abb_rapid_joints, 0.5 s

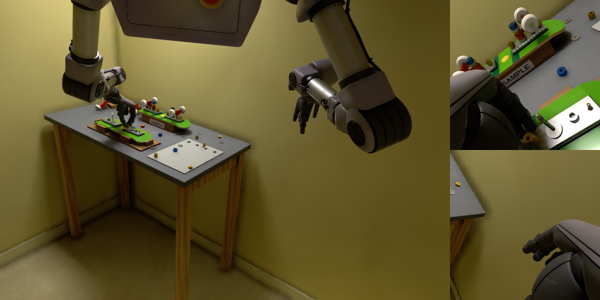R joints -36 30 139 9 -65 24, 306 -329 1006, 0 0 -100, 100 0 0, 96, tips 15 -12 123, 26 105 124, 5 106 125, -16 106 122, -40 102 103. L joints 13 18 73 40 -57 -40, 524 364 849, -1 0 -100, -89 46 1, 10, tips 15 -34 124, 21 -59 125, 5 -60 125, -12 -43 56, -28 -40 51. Torso joints 764. Base. Camera -693 -130 1348, 90 4 -43, 9 -99 8
T_ROB_R: MoveAbsJ [-35.6,29.6,139.2,9.4,-64.7,24.4], vmax, fine, tool0;
T_ROB_R: g_MoveTo 96.0;
T_ROB_R: Set_thumb [15.0,-12.0,123.1];
T_ROB_R: Set_index [25.9,105.4,124.4];
T_ROB_R: Set_middle [5.0,106.3,125.3];
T_ROB_R: Set_ring [-16.1,106.2,121.7];
T_ROB_R: Set_little [-39.7,102.0,103.2];
T_ROB_L: MoveAbsJ [13.1,18.2,73.1,40.4,-57.4,-40.1], vmax, fine, tool0;
T_ROB_L: g_MoveTo 10.5;
T_ROB_L: Set_thumb [15.1,-33.7,123.7];
T_ROB_L: Set_index [21.5,-58.7,125.2];
T_ROB_L: Set_middle [5.0,-59.6,124.8];
T_ROB_L: Set_ring [-11.8,-42.6,55.7];
T_ROB_L: Set_little [-27.8,-40.3,50.6];
Set_torso [763.7];
Set_base [0.0,0.0,0.0];

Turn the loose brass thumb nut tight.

T_ROB_R: MoveAbsJ [-35.6,29.4,139.2,9.4,-64.7,24.3], vmax, fine, tool0;
T_ROB_L: MoveAbsJ [9.0,5.6,73.5,-15.0,-50.4,35.2], vmax, fine, tool0;
T_ROB_L: g_MoveTo 14.0;
T_ROB_L: Set_thumb [15.1,-33.0,124.0];
T_ROB_L: Set_index [21.6,-61.7,125.1];
T_ROB_L: Set_middle [5.0,-60.9,124.8];
T_ROB_L: Set_ring [-11.7,-41.0,60.4];
T_ROB_L: Set_little [-27.7,-38.6,54.2];
Set_base [0.0,-0.1,0.0];
